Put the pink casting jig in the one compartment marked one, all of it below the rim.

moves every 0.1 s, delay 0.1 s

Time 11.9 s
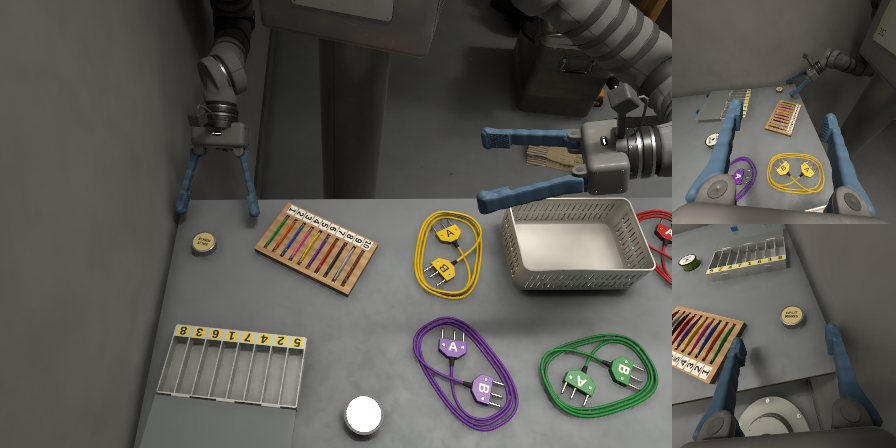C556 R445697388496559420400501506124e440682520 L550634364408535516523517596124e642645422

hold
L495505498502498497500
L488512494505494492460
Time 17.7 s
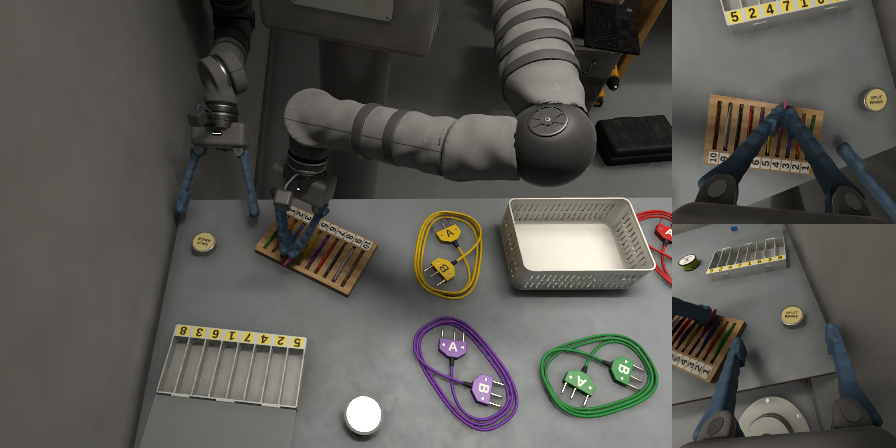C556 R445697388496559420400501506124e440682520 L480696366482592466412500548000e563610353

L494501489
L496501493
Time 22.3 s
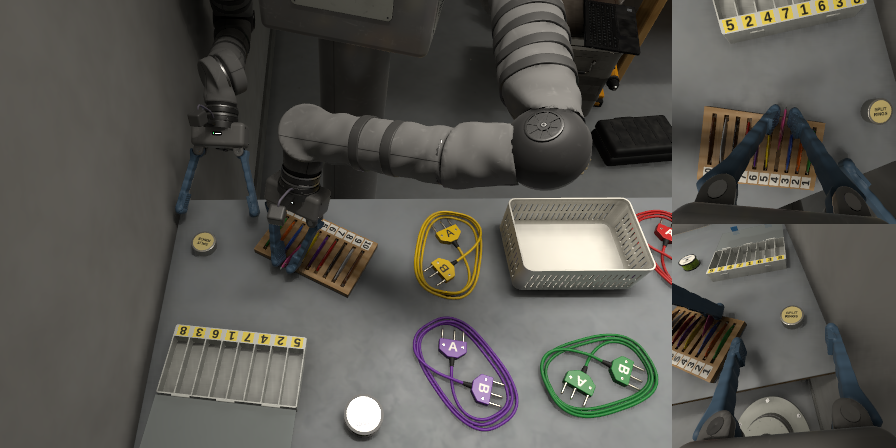C556 R445697388496559420400501506124e440682520 L478699363481592466412500548013e563612353

L500501500500500500494
hold
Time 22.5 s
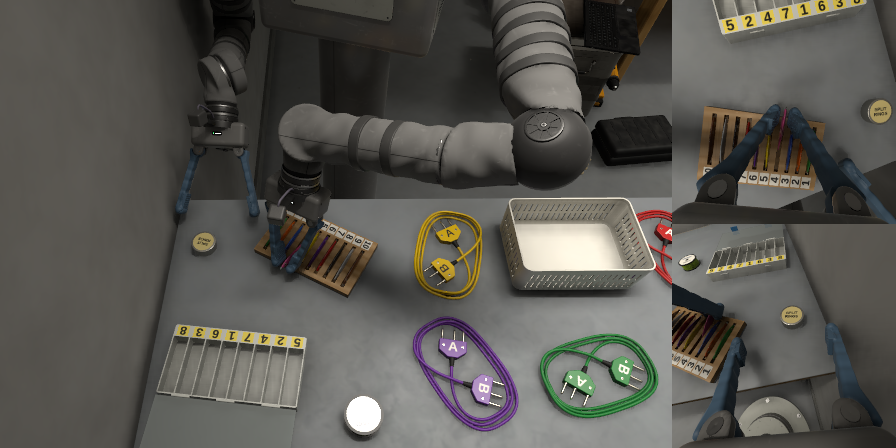C556 R445697388496559420400501506124e440682520 L478699363481592466412500548007e563612353

hold
hold
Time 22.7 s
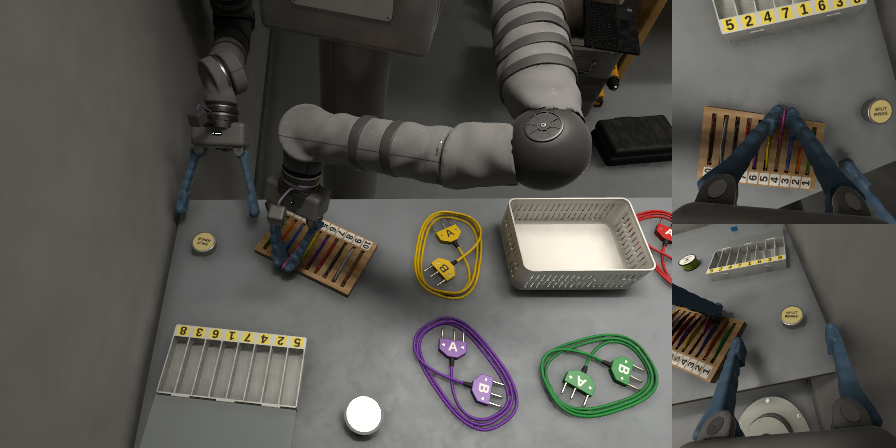C556 R445697388496559420400501506124e440682520 L478699363481592466412500548005e563612353

hold
hold
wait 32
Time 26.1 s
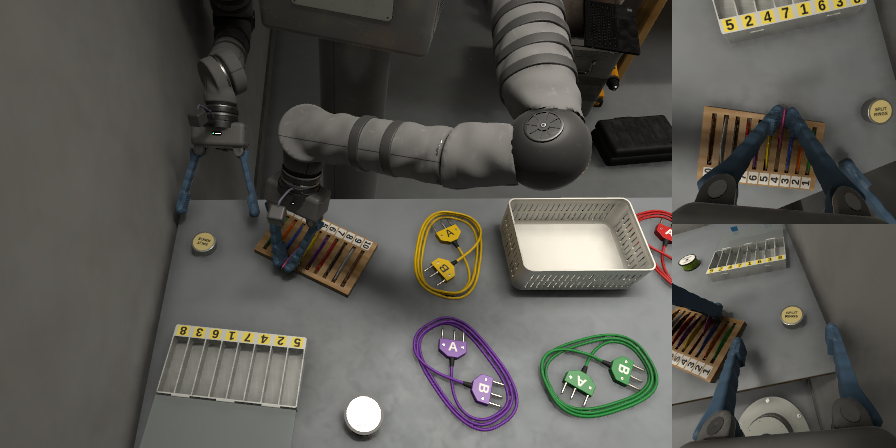C556 R445697388496559420400501506124e440682520 L478699363481592466412500548005e563612353

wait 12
L500498500
L500495500
L500489500
L500483499
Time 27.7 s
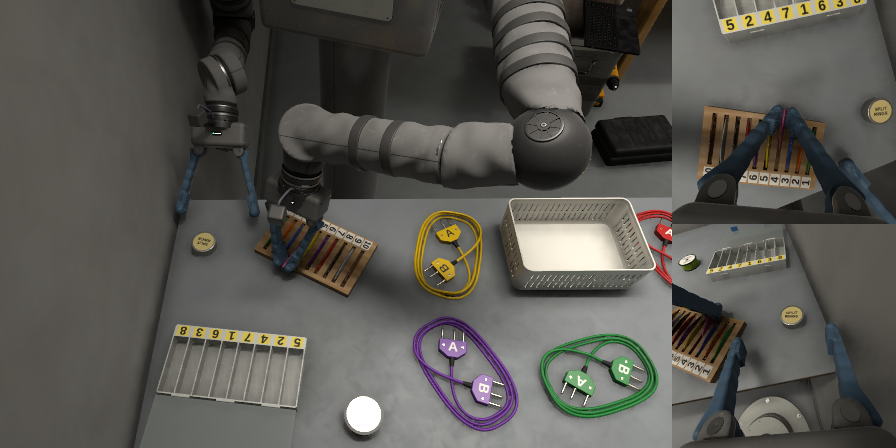C556 R445697388496559420400501506124e440682520 L478699363482592466412500548005e563612353

L498477497500499500500
L497473492499497500500
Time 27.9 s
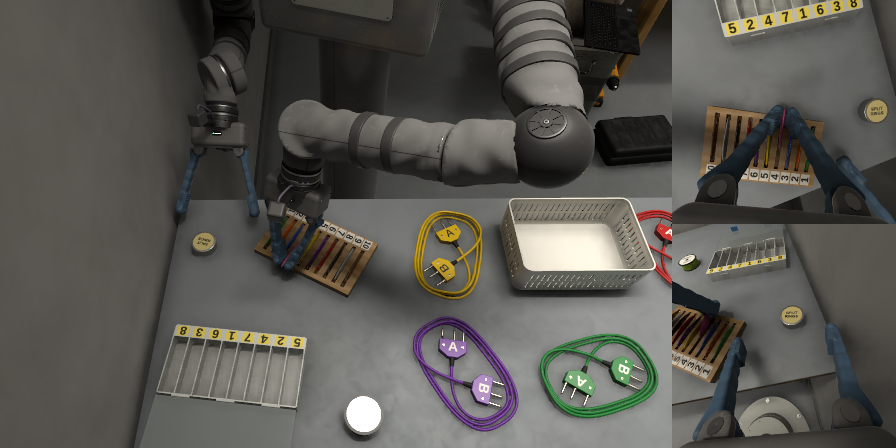C556 R445697388496559420400501506124e440682520 L478697362481592466412500548005e563611353

L492469481496494500500e492476499
L486467468494491501500e487475499
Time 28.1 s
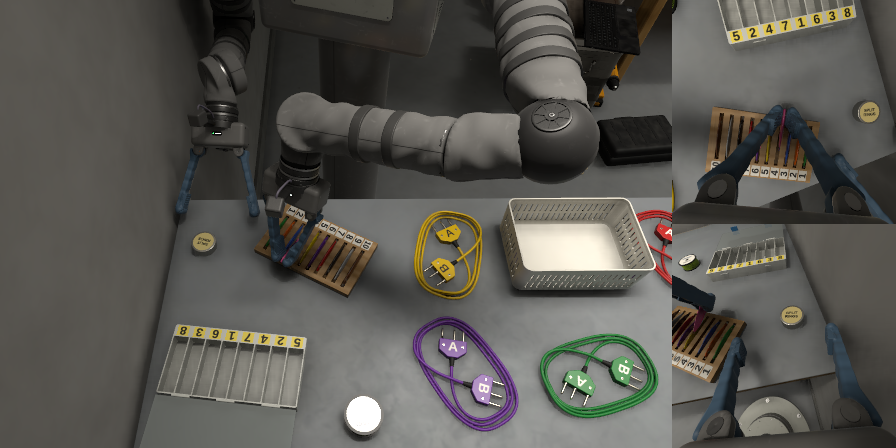C556 R445697388496559420400501506124e440682520 L478692362482592466412500547005e563608353

L480471454492488502500
L477477444490486502500
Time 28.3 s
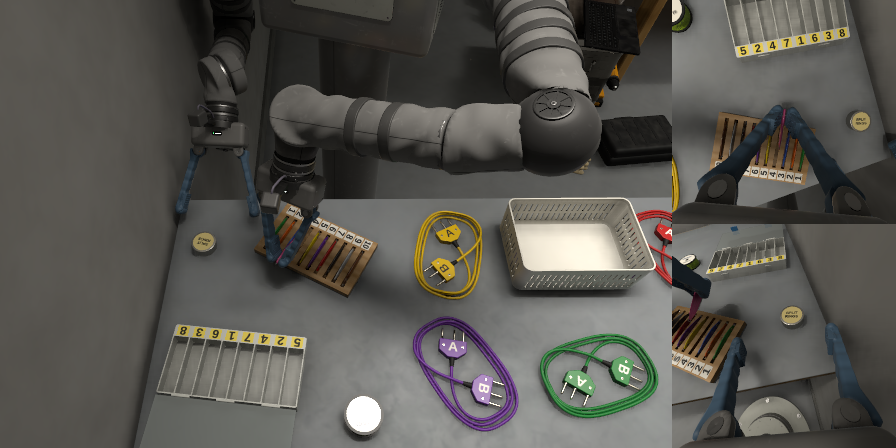C556 R445697388496559420400501506124e440682520 L476687357483591462410501543005e561604353

L474484437489485503500e472483503
L473490435489486503500e466480504
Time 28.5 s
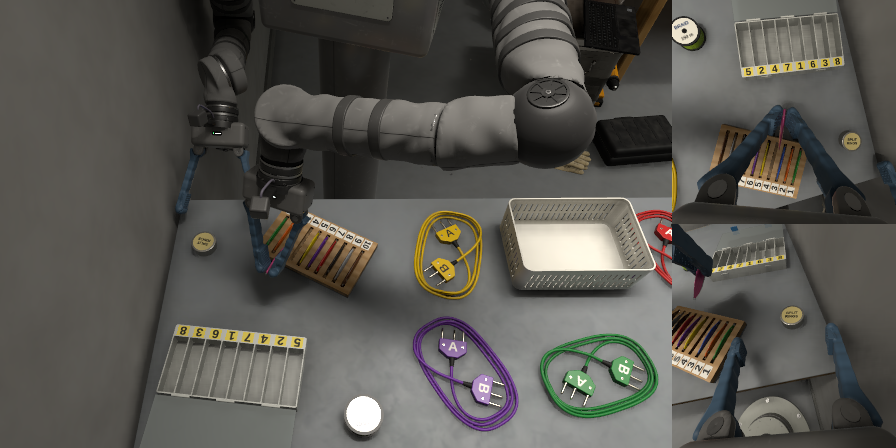C556 R445697388496559420400501506124e440682520 L472683349485589457407502536005e558601353

L472496433488486504500e463484506
L473502434488486504500e463496507
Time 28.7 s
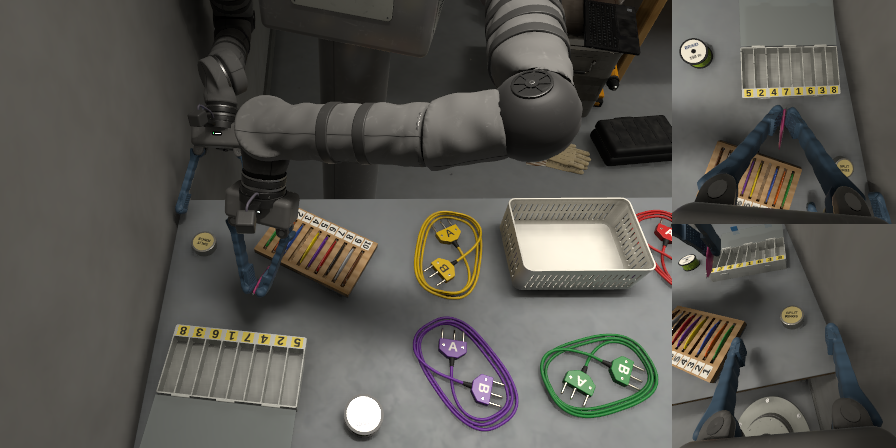C556 R445697388496559420400501506124e440682520 L468681338488586450404503528005e553598353

L475508439489487504500e463502508
L478512447490489504500e466508508
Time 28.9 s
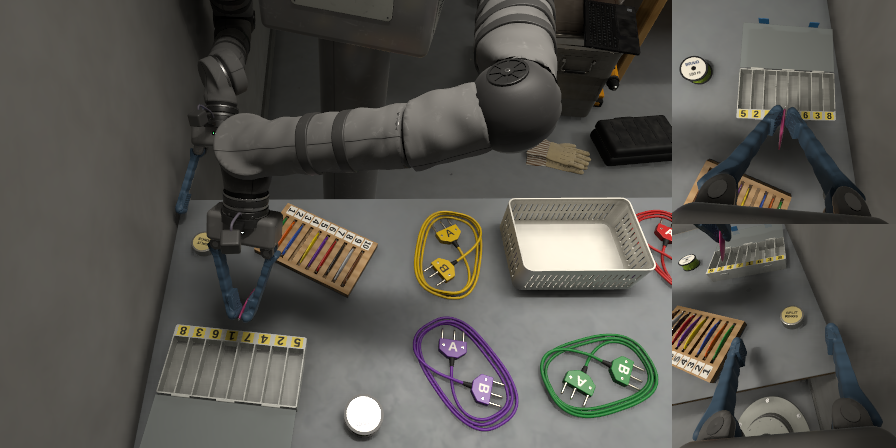C556 R445697388496559420400501506124e440682520 L463681327490582444402502520005e547597354

L482514459e474512507
L487515470
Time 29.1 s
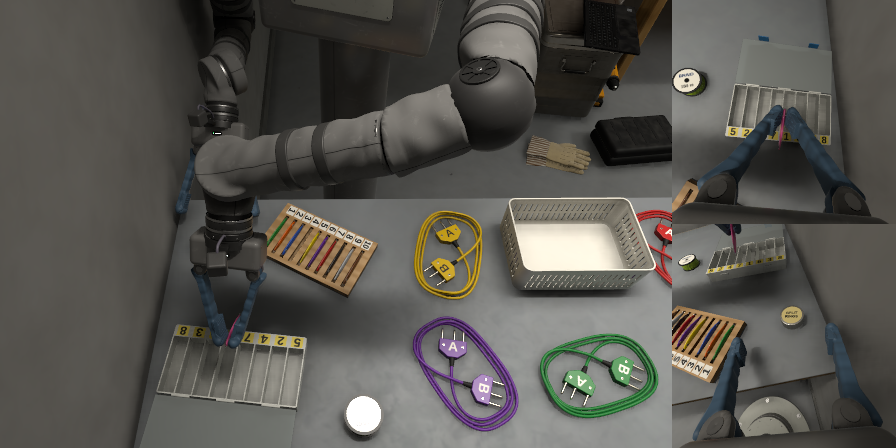C556 R445697388495559420400501506124e440683520 L460683318493579439401501513005e541598356

L493511482
L497507491
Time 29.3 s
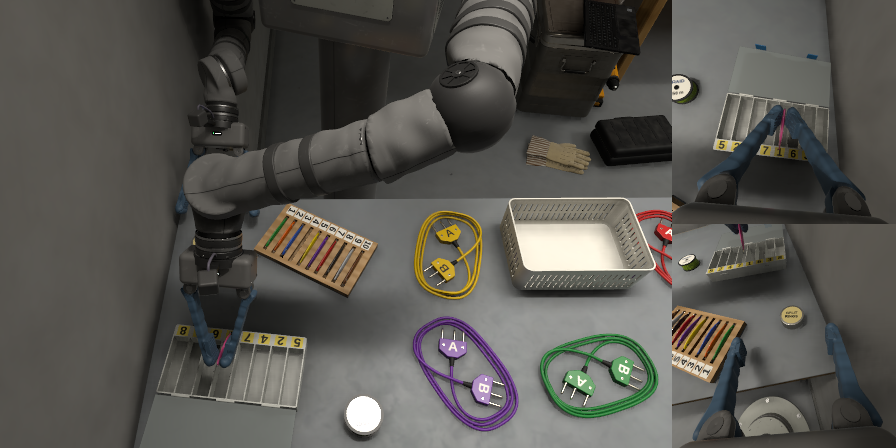C556 R445697388496559420400501506124e440682520 L457685312494577437401501510005e537600357

hold
hold
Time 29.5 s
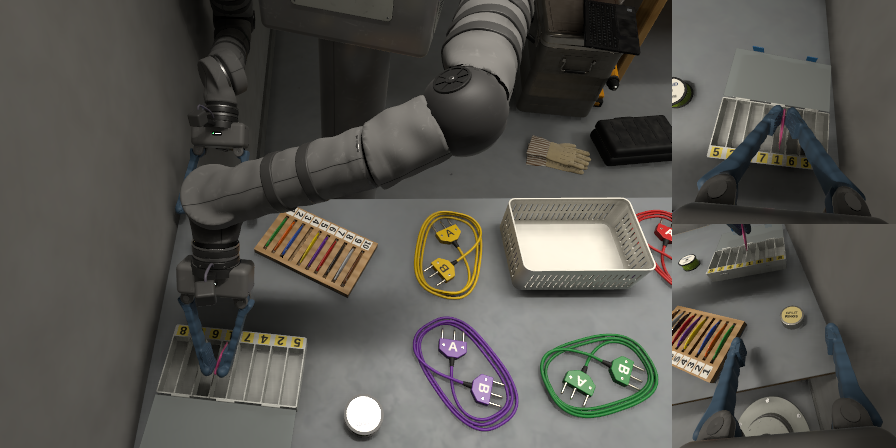C556 R445697388496559420400501506124e440682520 L456687310494577437401501510005e536602357

hold
L500505502498501501500
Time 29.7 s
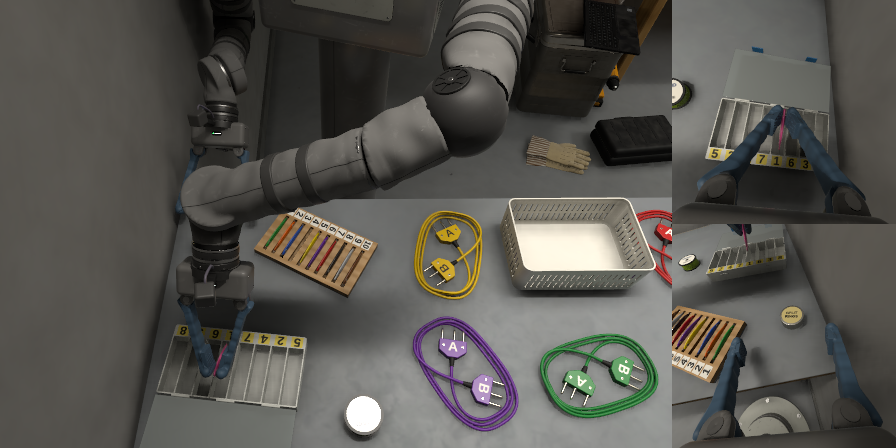C556 R445697388496559420400501506124e440682520 L456687310493577436401500511005e536602357

L500509504497502501500
L500514505497502501500
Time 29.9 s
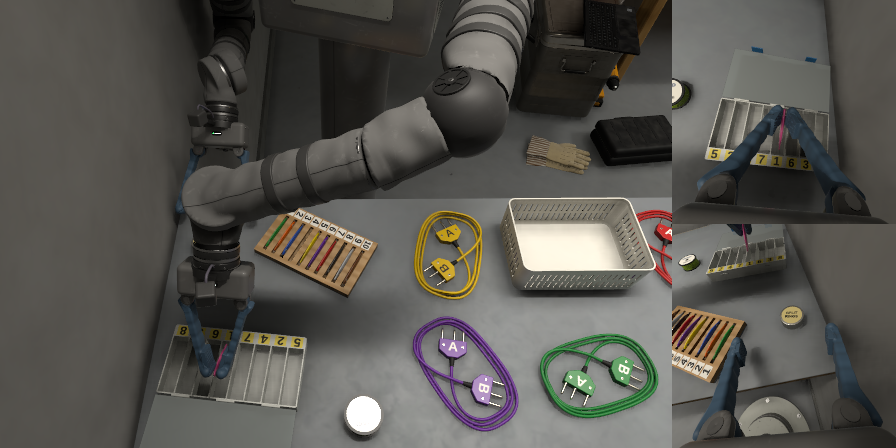C556 R445697388496559420400501506124e440682520 L456687310493576436401500511005e536602357

L500516503497502500500
L500517503498502500500
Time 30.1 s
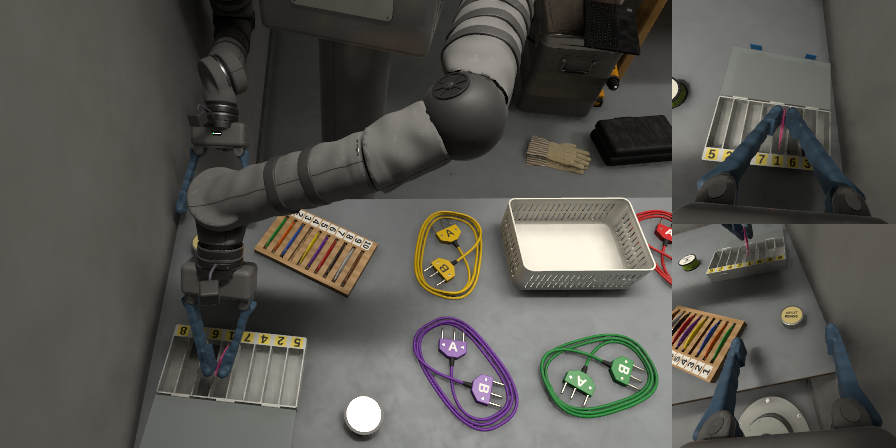C556 R445697388496559420400501506124e440682520 L456690311492575434401500512005e537603357

L500515502
L499512501
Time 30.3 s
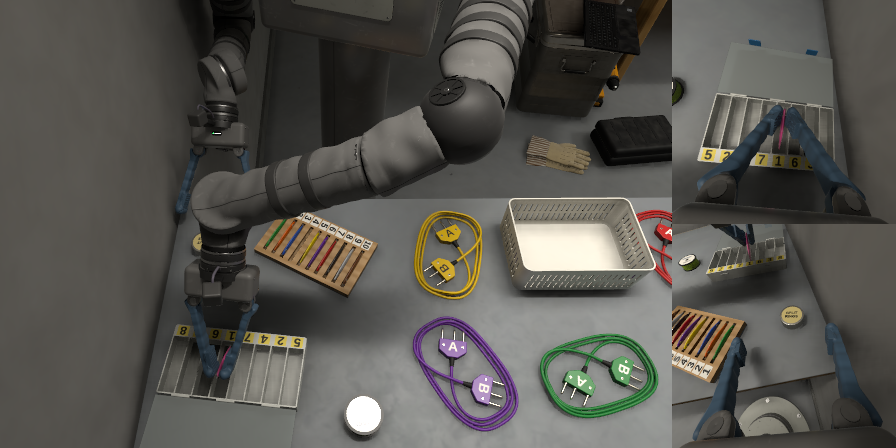C556 R445697388496559420400501506124e440682520 L456692311491574434401500513005e536605357

L500509500500500500507
L500506500
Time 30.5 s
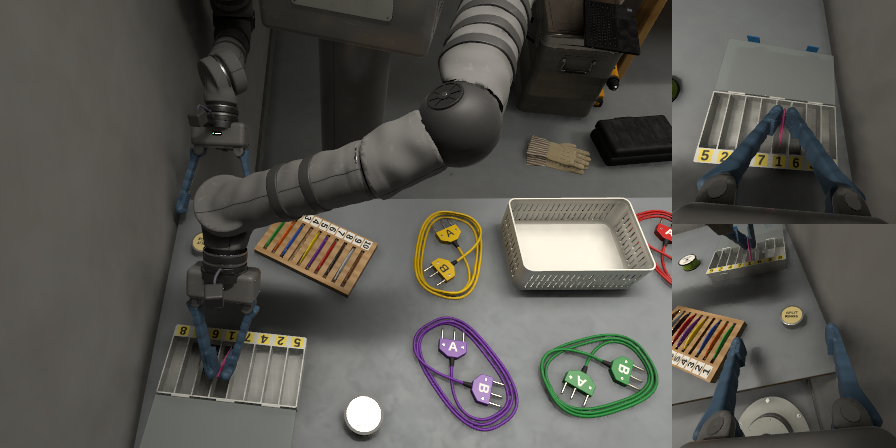C556 R445697388496559420400501506124e440682520 L456694311491574433401500514005e536607357

hold
hold
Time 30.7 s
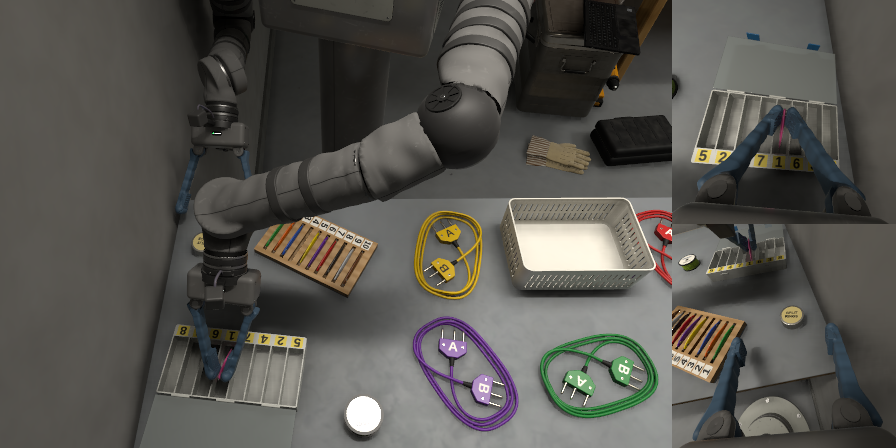C556 R445697388496559420400501506124e440682520 L456695311491574433401500514008e536608357

hold
hold
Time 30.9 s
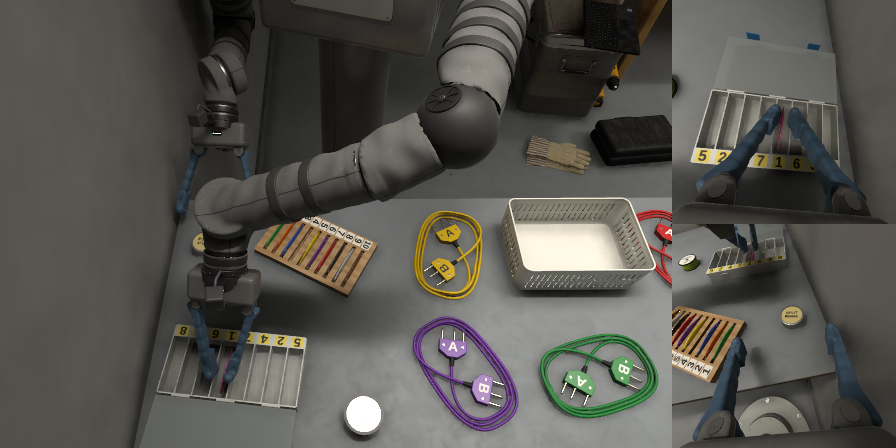C556 R445697388496559420400501506124e440682520 L456695311491574433401500514013e536608357

hold
hold
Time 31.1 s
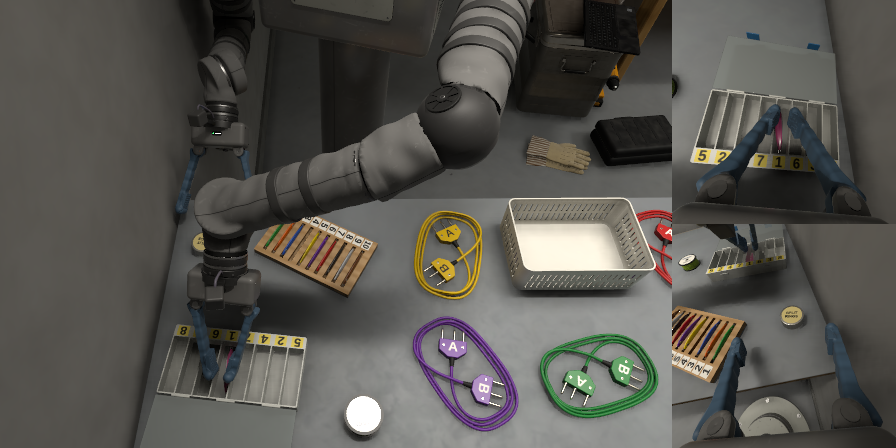C556 R445697388496559420400501506124e440682520 L456695311491574433401500514013e536608357

L500492501
L500483502501500500540
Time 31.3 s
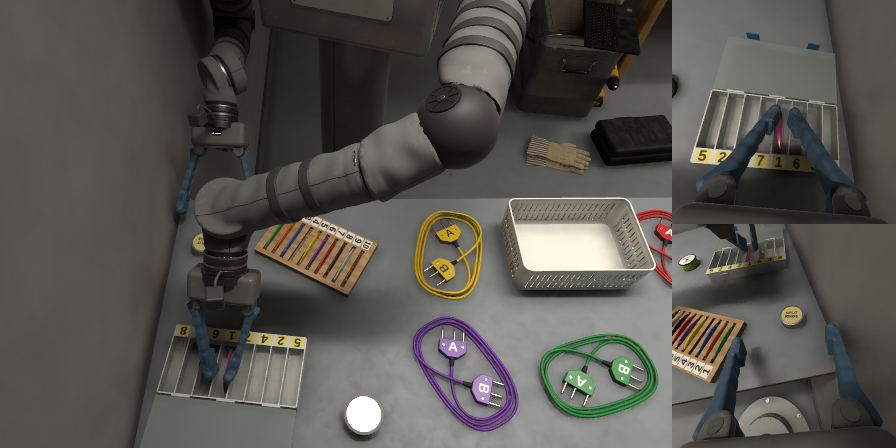C556 R445697388496559420400501506124e440682520 L456695311491574433401500514013e536608357

L500471505505500499540
L501464510510499499540
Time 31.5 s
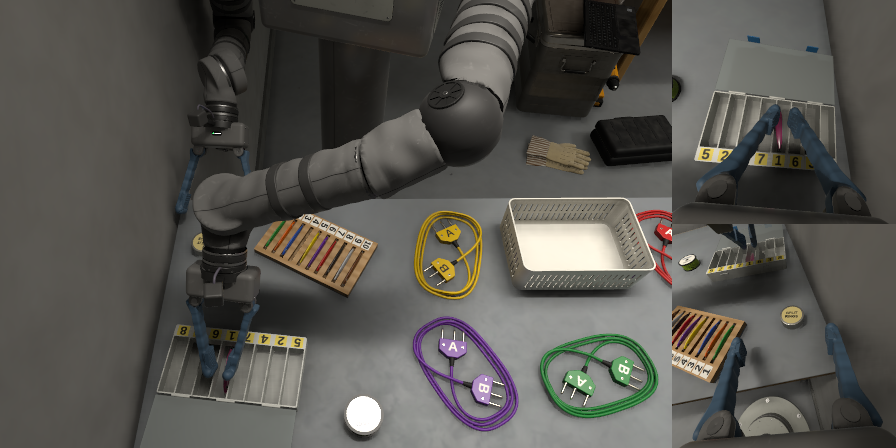C556 R445697388496559420400501506124e440682520 L456692312491574434401500513013e536606357

L502459517514498498540
L503458523516498498540
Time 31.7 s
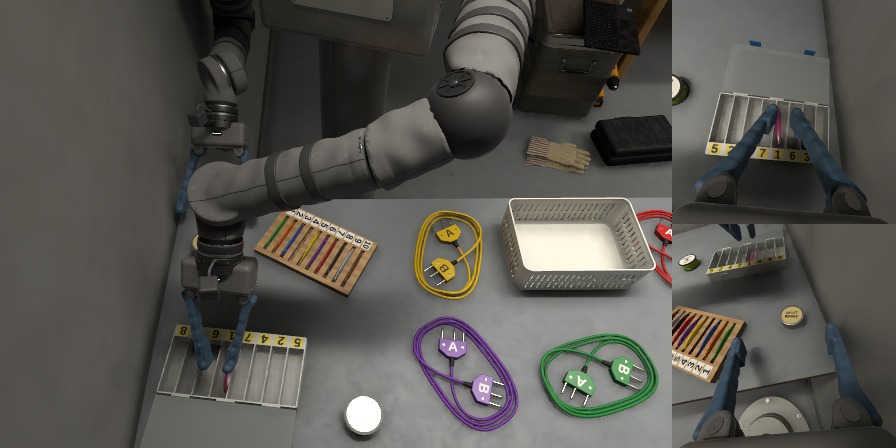C556 R445697388496559420400501506124e440682520 L456686314492578438401500513031e537602357

L503463525515498498540
L502471523513499498540
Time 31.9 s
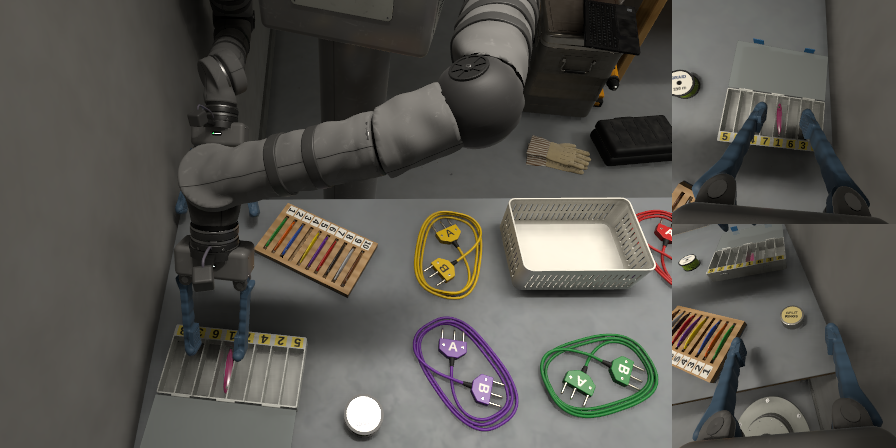C556 R445697388496559420400501506124e440682520 L457679317493583445401500512054e539597356

L502482515509499499540
L501491508505499499536
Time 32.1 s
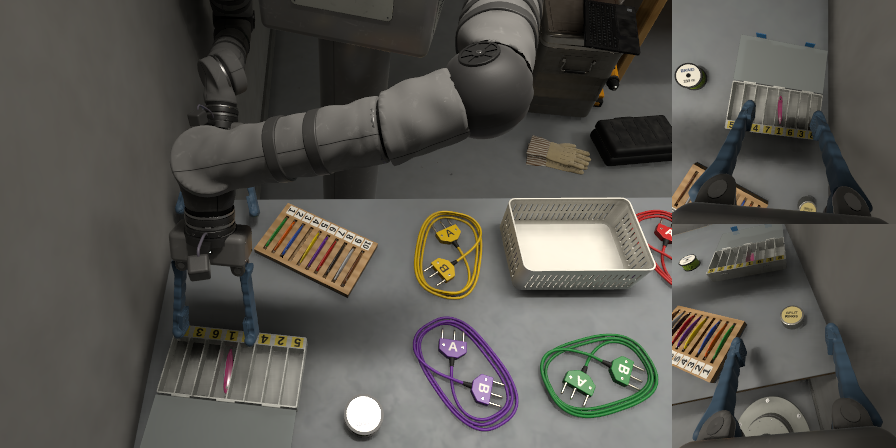C556 R445697388496559420400501506124e440682520 L457675321494587451401500511100e540593356

hold
hold
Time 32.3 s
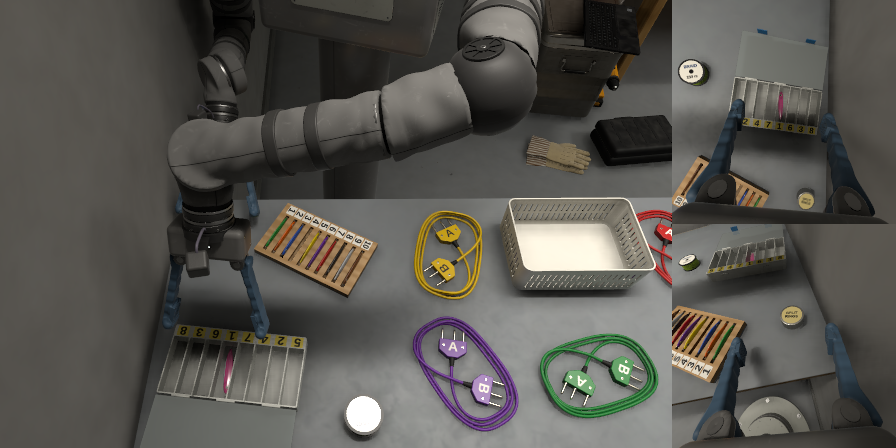C556 R445697388496559420400501506124e440682520 L458673322495588453401500511123e541592356

hold
hold
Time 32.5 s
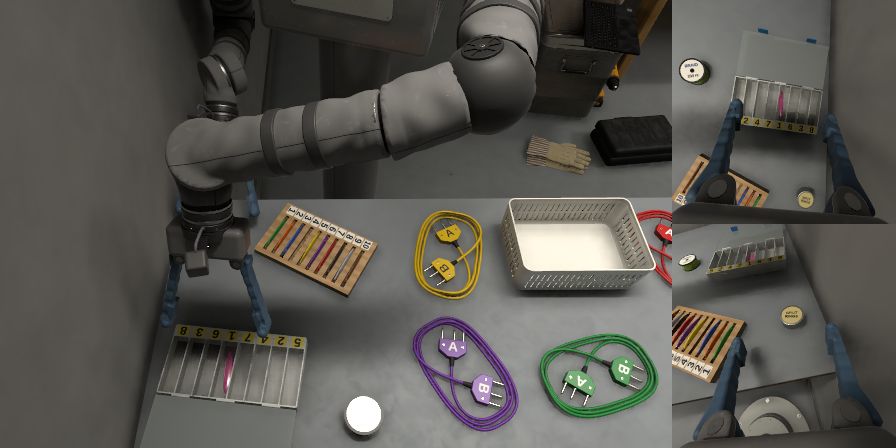C556 R445697388496559420400501506124e440682520 L458673322495588453401500510124e541592356

hold
hold
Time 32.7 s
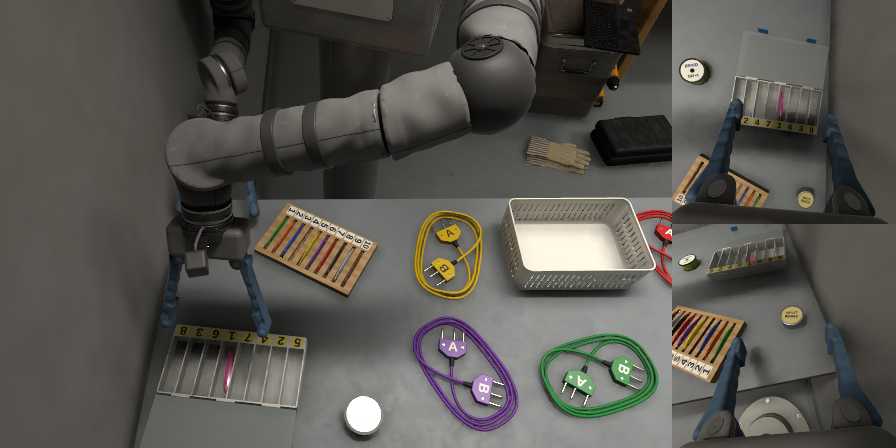C556 R445697388496559420400501506124e440682520 L458673322495588453401500510124e540592356

hold
hold
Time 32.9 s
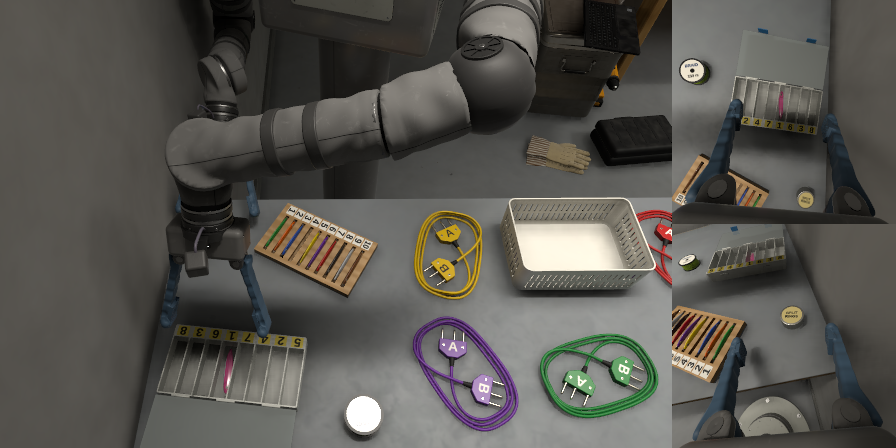C556 R445697388496559420400501506124e440682520 L458673322495588453401500510124e540592356

hold
hold
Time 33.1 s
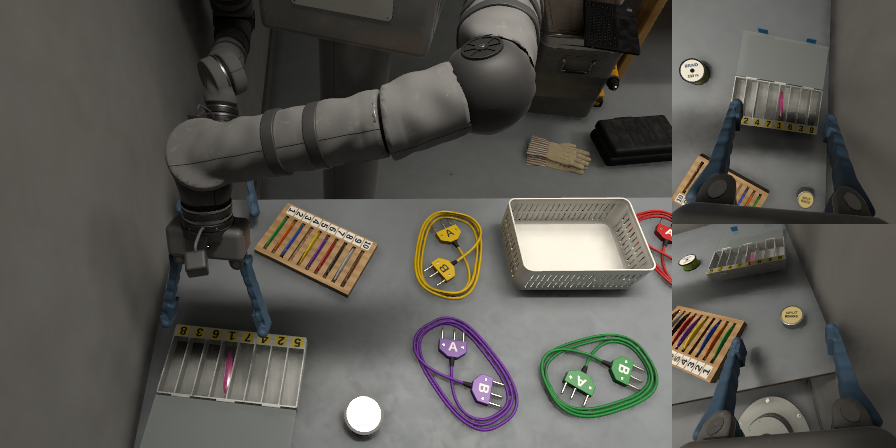C556 R445697388496559420400501506124e440682520 L458673322495588453401500510124e540592356

done
